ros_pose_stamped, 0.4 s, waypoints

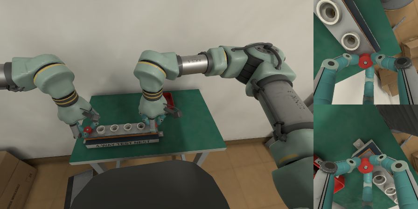R 409 -41 78, 0 0 -100, -31 95 0, 22, tips 0 -19 146, 18 5 146, -14 14 146. L 419 204 78, 0 0 -100, -100 8 0, 22, tips 0 19 145, 14 -14 145, -19 -1 145. Base. Camera 105 -10 504, 69 -10 -72, -14 -99 0
right_pose: {position: {x: 0.4085, y: -0.0410, z: 0.0782}, orientation: {x: 0.159, y: -0.987, z: 0.000, w: 0.002}}
right_gripper: {position: 0.0219}
right_thumb: {thumb_x: 0.0000, thumb_y: -0.0188, thumb_z: 0.1456}
right_index: {index_x: 0.0178, index_y: 0.0054, index_z: 0.1459}
right_middle: {middle_x: -0.0141, middle_y: 0.0135, middle_z: 0.1457}
left_pose: {position: {x: 0.4186, y: 0.2036, z: 0.0785}, orientation: {x: 0.680, y: -0.733, z: -0.001, w: 0.001}}
left_gripper: {position: 0.0217}
left_thumb: {thumb_x: 0.0000, thumb_y: 0.0187, thumb_z: 0.1452}
left_index: {index_x: 0.0135, index_y: -0.0139, index_z: 0.1455}
left_middle: {middle_x: -0.0185, middle_y: -0.0008, middle_z: 0.1450}
base: {forward: 0.0000, left: 0.0000, turn_left: 0.000}

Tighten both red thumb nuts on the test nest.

right_pose: {position: {x: 0.4098, y: -0.0403, z: 0.0831}, orientation: {x: 0.163, y: -0.987, z: 0.000, w: 0.000}}
right_gripper: {position: 0.0229}
right_thumb: {thumb_x: 0.0000, thumb_y: -0.0205, thumb_z: 0.1457}
right_index: {index_x: 0.0192, index_y: 0.0060, index_z: 0.1459}
right_middle: {middle_x: -0.0154, middle_y: 0.0144, middle_z: 0.1458}
left_pose: {position: {x: 0.4197, y: 0.2033, z: 0.0832}, orientation: {x: 0.677, y: -0.736, z: -0.001, w: 0.001}}
left_gripper: {position: 0.0228}
left_thumb: {thumb_x: 0.0000, thumb_y: 0.0204, thumb_z: 0.1454}
left_index: {index_x: 0.0150, index_y: -0.0147, index_z: 0.1455}
left_middle: {middle_x: -0.0203, middle_y: -0.0016, middle_z: 0.1452}
base: {forward: 0.0001, left: -0.0001, turn_left: 0.000}
